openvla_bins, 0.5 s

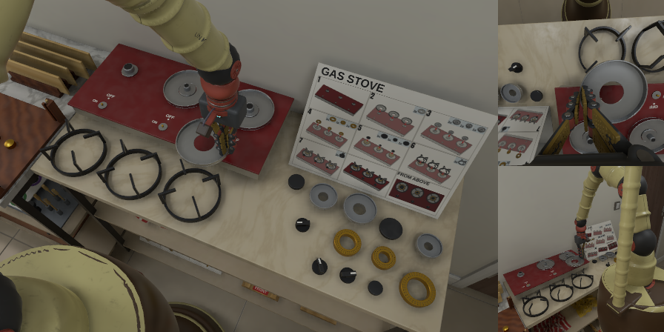R -52 -49 922, 2 51 86, -92 -33 22, 4. Base. Camera 1790, -1 -50 -87

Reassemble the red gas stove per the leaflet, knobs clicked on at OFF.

67 72 178 128 128 128 0 128 128 128
